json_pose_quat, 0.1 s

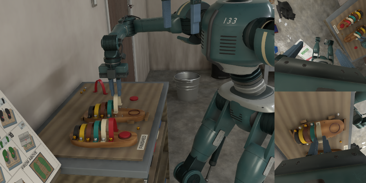R 419 -260 124, 0 0 -100, -77 64 0, 16. L 390 146 444, 0 0 -100, 0 -100 0, 110. Base. Camera 897 823 605, -43 -82 -38, -87 49 -7
{"right": {"position": [0.419, -0.260, 0.124], "rotation": [0.001, -0.423, 0.906, 0.001], "gripper": 0.016}, "left": {"position": [0.390, 0.146, 0.444], "rotation": [0.000, 1.000, 0.000, 0.000], "gripper": 0.110}, "base": [0.000, 0.000, 0.000]}

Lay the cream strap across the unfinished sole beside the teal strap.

{"right": {"position": [0.420, -0.260, 0.117], "gripper": 0.012}, "left": {"position": [0.390, 0.147, 0.443]}}
